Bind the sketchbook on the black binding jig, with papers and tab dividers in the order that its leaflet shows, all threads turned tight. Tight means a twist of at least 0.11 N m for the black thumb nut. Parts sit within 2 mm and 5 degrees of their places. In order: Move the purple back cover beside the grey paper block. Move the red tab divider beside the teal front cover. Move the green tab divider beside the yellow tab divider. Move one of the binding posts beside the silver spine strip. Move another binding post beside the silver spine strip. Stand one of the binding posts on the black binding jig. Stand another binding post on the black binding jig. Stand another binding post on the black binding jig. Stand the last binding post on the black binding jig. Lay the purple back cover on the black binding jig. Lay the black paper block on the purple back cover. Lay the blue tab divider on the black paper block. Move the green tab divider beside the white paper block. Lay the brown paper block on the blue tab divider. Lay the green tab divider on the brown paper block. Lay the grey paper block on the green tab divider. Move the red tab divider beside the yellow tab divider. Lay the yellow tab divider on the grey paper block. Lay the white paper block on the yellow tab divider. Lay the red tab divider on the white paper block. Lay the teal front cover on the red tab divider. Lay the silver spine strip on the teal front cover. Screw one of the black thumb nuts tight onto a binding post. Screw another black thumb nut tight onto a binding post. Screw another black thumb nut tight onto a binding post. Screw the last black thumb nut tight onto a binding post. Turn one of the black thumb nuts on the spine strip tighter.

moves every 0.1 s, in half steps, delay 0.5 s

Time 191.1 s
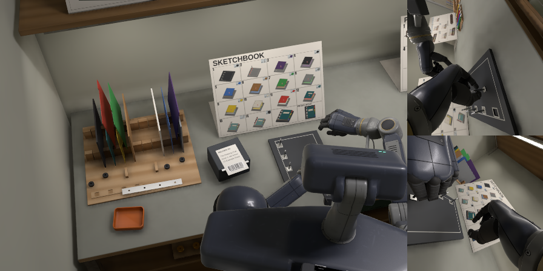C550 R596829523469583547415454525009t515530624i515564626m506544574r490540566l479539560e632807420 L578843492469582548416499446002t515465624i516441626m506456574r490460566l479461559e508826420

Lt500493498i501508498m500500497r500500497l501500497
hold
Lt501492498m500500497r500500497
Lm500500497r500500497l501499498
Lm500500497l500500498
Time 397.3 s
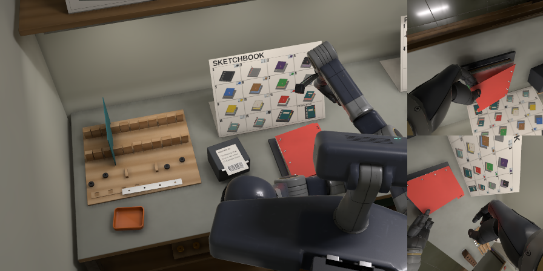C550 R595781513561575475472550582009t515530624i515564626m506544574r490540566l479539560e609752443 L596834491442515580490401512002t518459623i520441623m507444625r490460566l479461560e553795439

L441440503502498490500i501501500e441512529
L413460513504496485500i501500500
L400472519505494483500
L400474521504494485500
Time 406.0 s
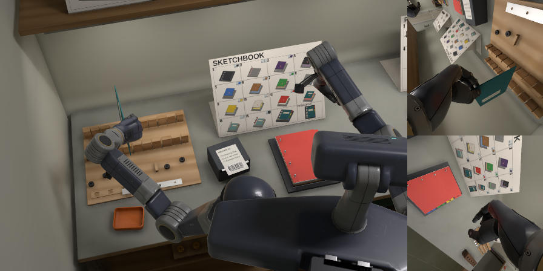C550 R595781514561575475472550582009t515530624i515564626m506544574r490540566l479539560e610752443 L430798508463546581407476472000t517458623i522446623m504447624r490460566l479461560e472804418

L609508487496502526500
L609508487496502524500
L609508487494502523500
L607510487494500523500
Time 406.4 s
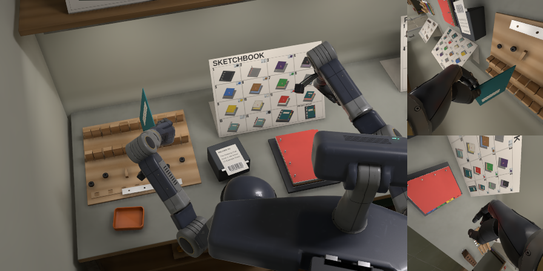C550 R595781514561575475472550582009t515530624i515564626m506544574r490540566l479539560e609752443 L454801505456541580413458474000t517458623i522446623m504447623r490460566l479461560e486814412

L607510487496500524500
L609510487496502524500
L610510485496502524500
L608510485496500524500
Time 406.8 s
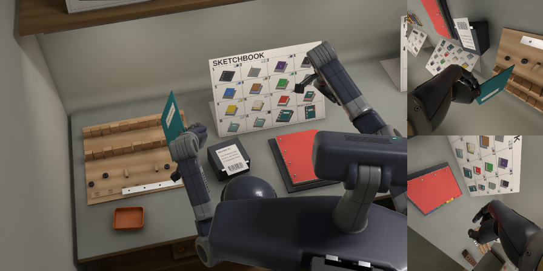C550 R595781513561575475472550582009t515530624i515564626m506544574r490540566l479539560e609752443 L478803503450535579423441477000t517458624i522446623m504448623r490460566l479461560e498820407

L605508486496500524500e498496524
L605508486495500521500
L607510487495500517500
L607510487497502516500
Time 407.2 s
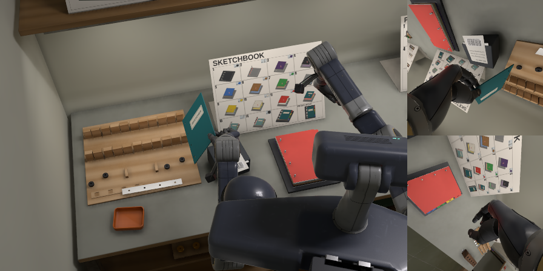C550 R595781513561575475472550582009t515530624i515564626m506544574r490540566l479539560e609752443 L502805500445528579434427479000t517458624i522446623m504448623r490460566l479461560e505822404

L607510487497502516500
L607510487497500516500
L607510487497500516500
L607508487497502516500
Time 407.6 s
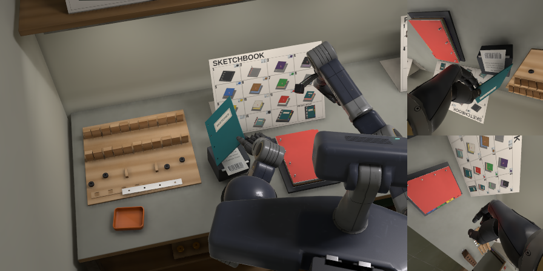C550 R595781514561575475472550582009t515530624i515564626m506544574r490540566l479539560e609752443 L525807497441521578447417482000t517458624i522446623m504448623r490460566l479461560e505820412

L607508487498502514500
L603510486496502514500
L600512485496502514500
L587512486498500514500
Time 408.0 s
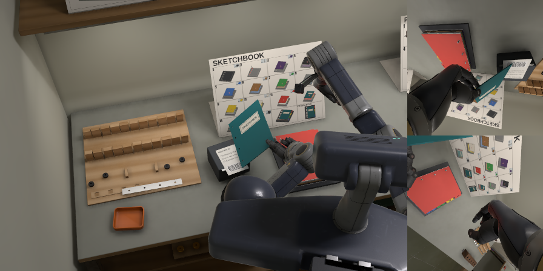C550 R595781514561575475472550582009t515530624i515564626m506544574r490540566l479539560e609752443 L549809495439515578457411484000t517458624i522446623m504448623r490460566l479461560e512815427

L571514485497500516500
L555514486496502514500
L545514487496502514500
L540514488498502514500
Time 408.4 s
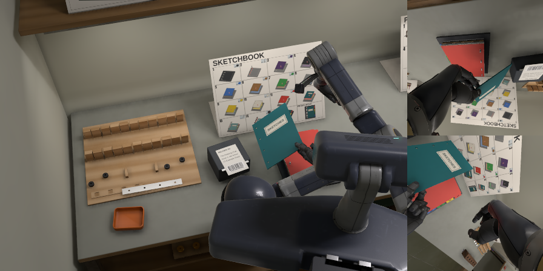C550 R595781514561575475472550582009t515530624i515564626m506544574r490540566l479539560e609752443 L571812492438510578468406487000t517458624i522446623m504448623r490460566l479461560e529808438

L540516488498502512500
L536514488498502512500
L530510491498502510500
L517506493
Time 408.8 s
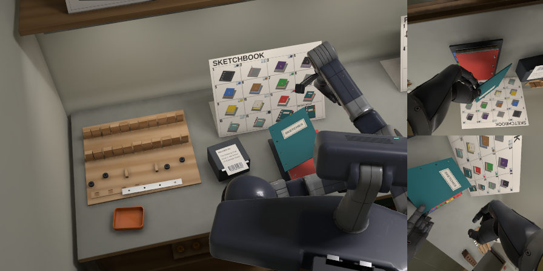C550 R595781513561575475472550582009t515530624i515564626m506544574r490540566l479539560e609752443 L585815489437505578479403489000t517459624i522446623m504448623r490460566l479461560e541802439

L505502497500500502500
hold
L498498498
hold
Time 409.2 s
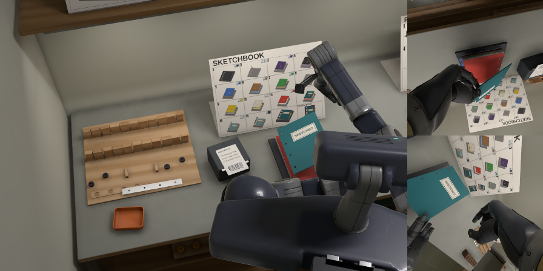C550 R595781513561575475472550582009t515530624i515564626m506544574r490540566l479539560e609752443 L593818487438500578488401490000t517459624i522446623m504448623r490460566l479461560e550798438

hold
hold
hold
hold
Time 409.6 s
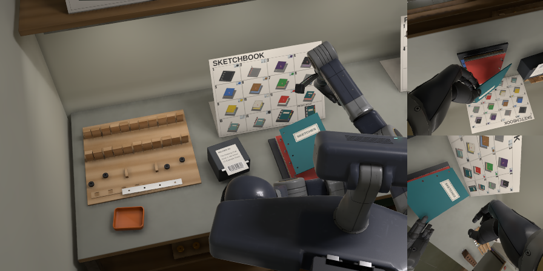C550 R595781513561575475472550582009t515530624i515564626m506544574r490540566l479539560e609752443 L594818487438500578489401491000t518459624i522446623m504448623r490460566l479461560e551798438

L496500499
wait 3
L500506498502500502500
L498514498503498505500
L498520500503498505500
